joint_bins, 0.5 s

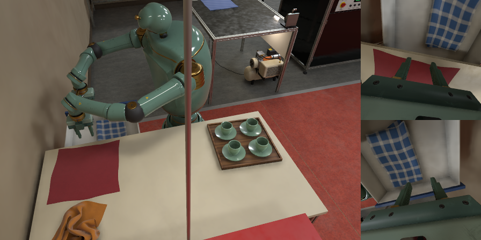R joints 89 28 -79 91 117 -116 31, 543 -123 862, 0 0 -100, 94 -35 0, 49. L joints 93 11 -82 62 116 -111 -22, 609 67 863, -1 -1 -100, -95 32 0, 49. Torso joints 239. Base. Camera 632 1056 1774, -36 -63 -69, -86 51 -2

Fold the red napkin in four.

137 92 123 110 133 126 170 123 127 155 142 118 129 118 71 123 128 128 128 128
